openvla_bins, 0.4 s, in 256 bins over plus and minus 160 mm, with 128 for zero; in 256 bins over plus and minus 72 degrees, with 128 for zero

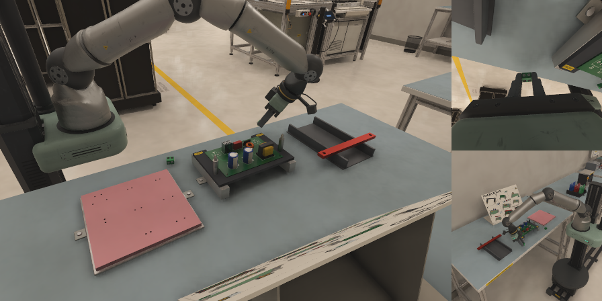R 124 -97 880, -46 57 68, -47 49 -73, 20. Base. Camera 460, 2 -83 -56

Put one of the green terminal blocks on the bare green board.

128 123 124 128 128 128 33 128 128 128
